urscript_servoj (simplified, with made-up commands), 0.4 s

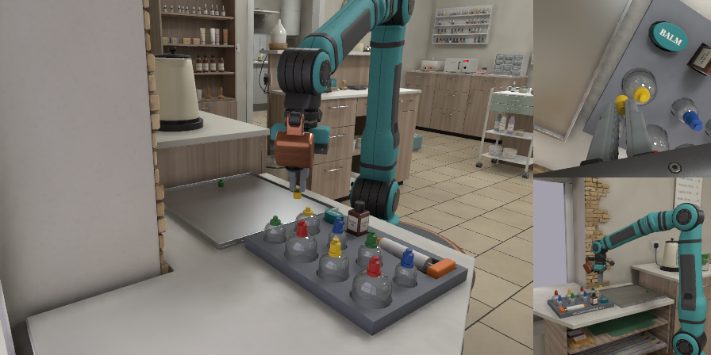R joints -35 0 113 -1 67 -19, 531 328 837, 0 -1 -100, -82 58 -1, 9. Camera 902 1016 1096, -38 -87 -30, -92 40 2
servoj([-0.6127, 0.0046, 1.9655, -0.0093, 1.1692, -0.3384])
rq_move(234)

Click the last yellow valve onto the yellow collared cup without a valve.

servoj([-0.6553, 0.0109, 1.9731, -0.0010, 1.1545, -0.2986])
rq_move(255)
